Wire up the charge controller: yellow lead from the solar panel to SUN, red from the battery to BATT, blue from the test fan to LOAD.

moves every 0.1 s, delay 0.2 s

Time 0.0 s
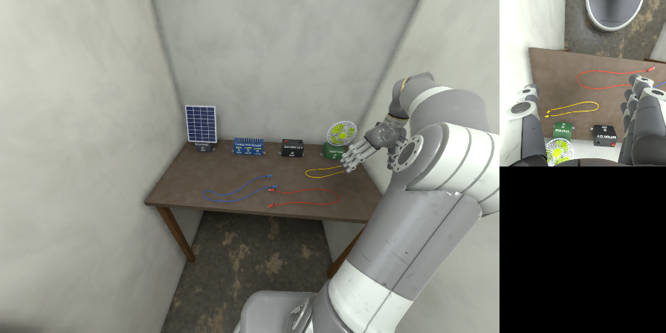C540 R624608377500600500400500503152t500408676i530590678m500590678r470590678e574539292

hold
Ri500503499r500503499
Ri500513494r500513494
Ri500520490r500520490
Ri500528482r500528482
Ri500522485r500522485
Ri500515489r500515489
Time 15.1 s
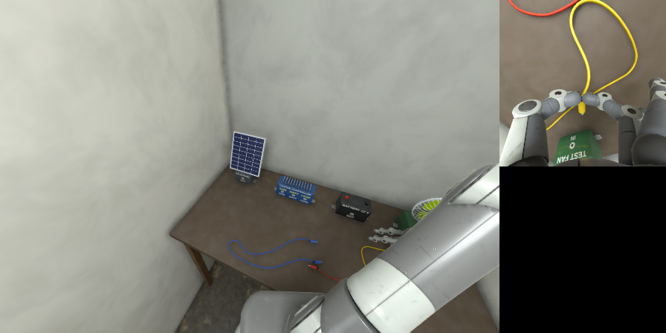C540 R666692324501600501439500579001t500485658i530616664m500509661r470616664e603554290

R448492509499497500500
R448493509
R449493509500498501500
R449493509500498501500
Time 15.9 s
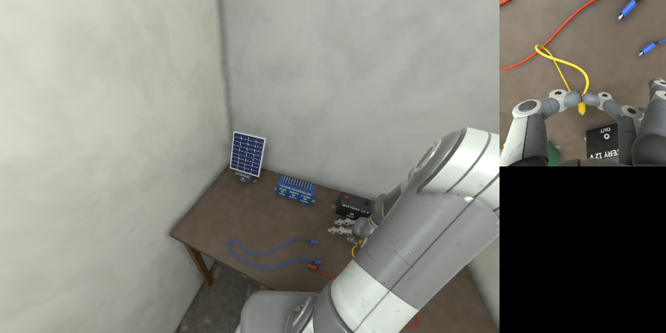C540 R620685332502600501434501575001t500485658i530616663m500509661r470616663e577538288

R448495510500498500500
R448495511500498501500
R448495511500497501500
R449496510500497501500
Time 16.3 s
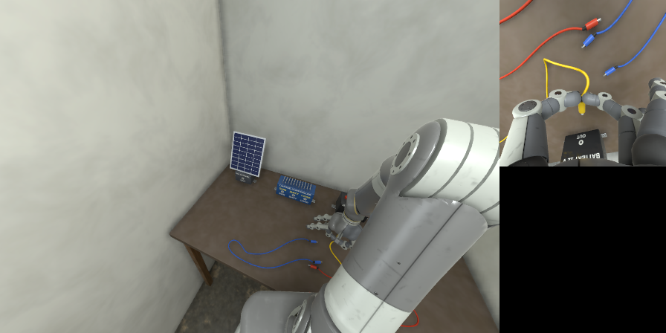C540 R597683337502600501431501573001t500485658i530616663m500509661r470616663e565534286

R448497511500498501500
R448497511500498500500
R448497511500497500500
R448498511
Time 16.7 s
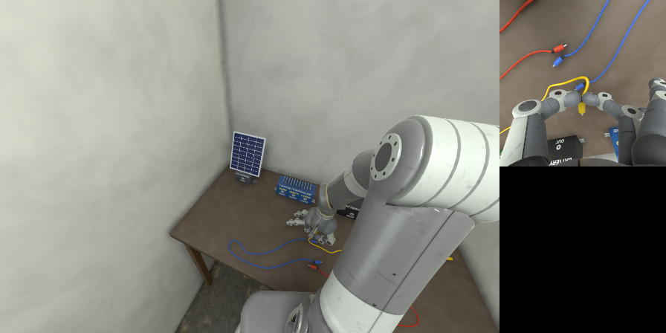C540 R574681342502600501429501570001t500485658i530616663m500509661r470616663e556532285

R449498512501498501500
R449498512501497501500
R448499511500497501500
R448499512500497501500
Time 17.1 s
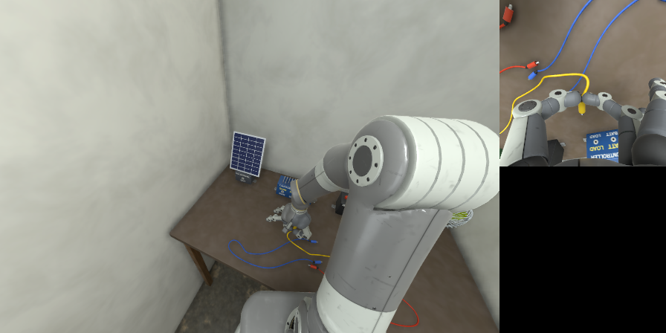C540 R551680347503600502426501568001t500485658i530616663m500509661r470616663e550532286

R449499514
R450500515500498501500
R450500516500497500500
R450501518501496500500
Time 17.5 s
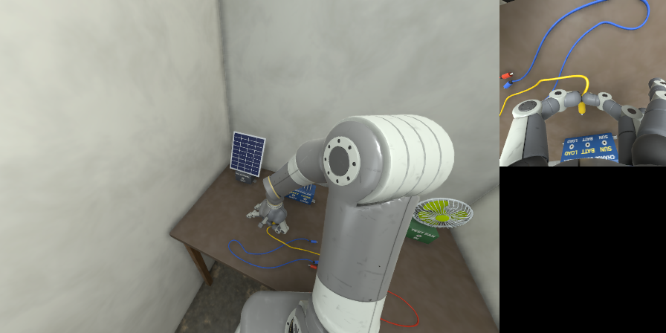C540 R528680352502600502424501565001t500485658i530616663m500509661r470616663e543534291

R451502521501496501500
R453502523501497501500
R455503527501497500500
R458504531500496500500
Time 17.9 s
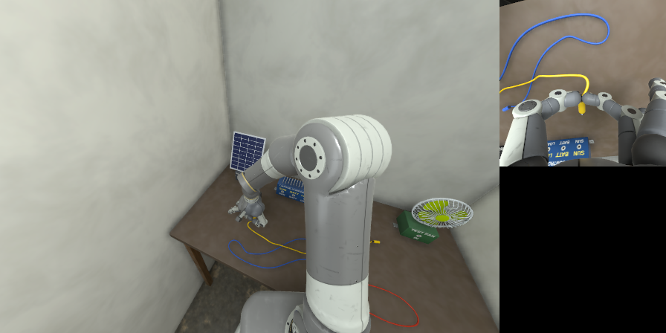C540 R505680360503600502420501561001t500485658i530616663m500509661r470616663e536538300

R462506535500495501500
R470508541501495501500
R477510545502495501500
R486511548501495500500
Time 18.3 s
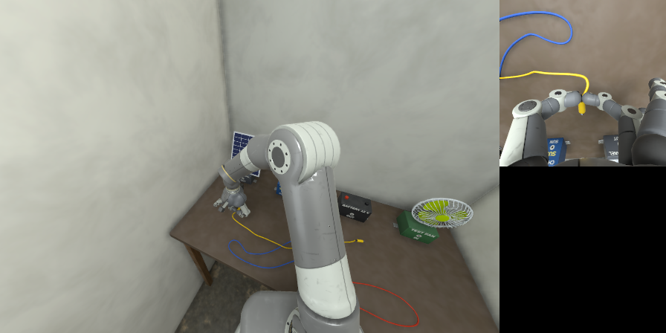C540 R486682374503600502417501556001t500485658i530616663m500509661r470616663e527547312

R496512551501495500500
R503513552502495501500
R506514551502495501500
R506514551501496500500
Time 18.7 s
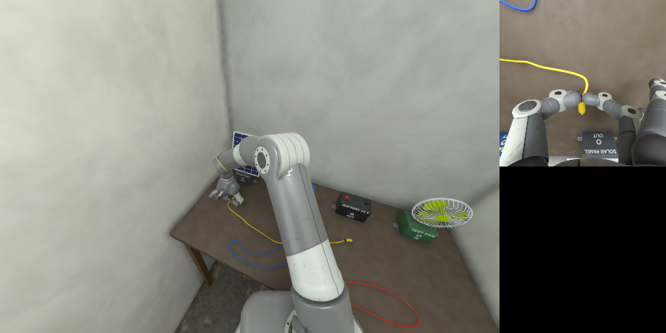C540 R479687395503600502413501549001t500485658i530616663m500509661r470616663e523561326

R506515550501496500500
R507517543
R507517533502498500500
R506513521
